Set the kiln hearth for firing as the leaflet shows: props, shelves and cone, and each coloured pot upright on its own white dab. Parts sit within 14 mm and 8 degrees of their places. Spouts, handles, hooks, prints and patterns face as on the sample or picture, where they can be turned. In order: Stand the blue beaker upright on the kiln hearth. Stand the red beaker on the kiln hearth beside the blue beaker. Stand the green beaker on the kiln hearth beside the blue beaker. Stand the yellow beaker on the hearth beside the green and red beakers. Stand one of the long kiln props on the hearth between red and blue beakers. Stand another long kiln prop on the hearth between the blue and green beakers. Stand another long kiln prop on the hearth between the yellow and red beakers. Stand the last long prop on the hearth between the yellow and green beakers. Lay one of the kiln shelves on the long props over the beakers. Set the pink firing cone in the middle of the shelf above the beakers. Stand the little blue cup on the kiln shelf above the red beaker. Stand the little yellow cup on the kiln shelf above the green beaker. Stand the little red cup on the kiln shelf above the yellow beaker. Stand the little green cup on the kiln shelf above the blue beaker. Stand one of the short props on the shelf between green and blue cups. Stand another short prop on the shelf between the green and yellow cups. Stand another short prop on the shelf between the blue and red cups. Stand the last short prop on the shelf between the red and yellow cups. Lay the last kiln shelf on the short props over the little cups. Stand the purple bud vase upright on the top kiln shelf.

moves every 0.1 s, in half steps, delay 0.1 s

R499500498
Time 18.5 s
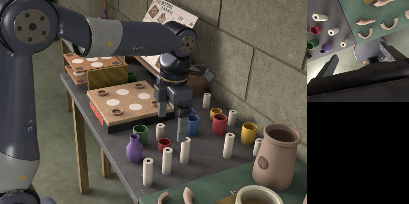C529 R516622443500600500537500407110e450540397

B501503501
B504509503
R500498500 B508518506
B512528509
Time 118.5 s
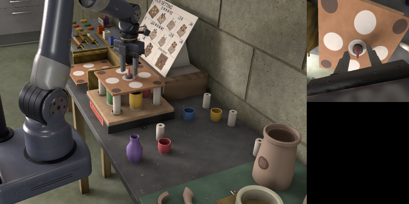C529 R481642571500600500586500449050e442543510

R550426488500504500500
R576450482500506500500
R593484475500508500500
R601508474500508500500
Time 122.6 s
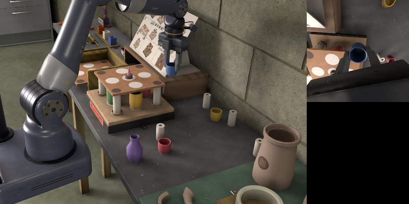C529 R520634568500600500574500433042e461550514

R409472544
R409492541
R429518533
R452538521
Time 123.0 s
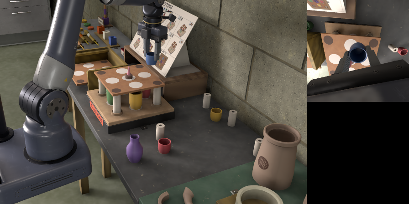C529 R500630577500600500574500433042e451546514

R478542508
R493532501
R500514500
hold
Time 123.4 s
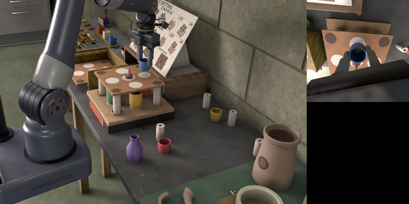C529 R496638579500600500574500433042e450547516

R500500497
hold
R500500497
R500508497
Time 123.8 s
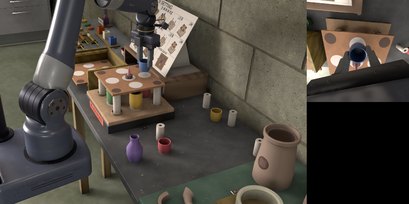C529 R496638579500600500574500433042e450547516

R500518497
R500522500
R500520500
R499514498
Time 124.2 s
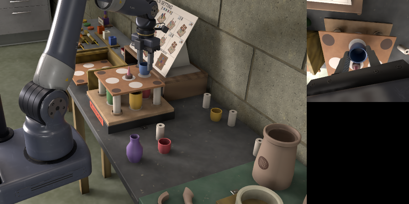C529 R496642579500600500574500433042e451548517

R500508497500500500518
hold
R500502497
hold
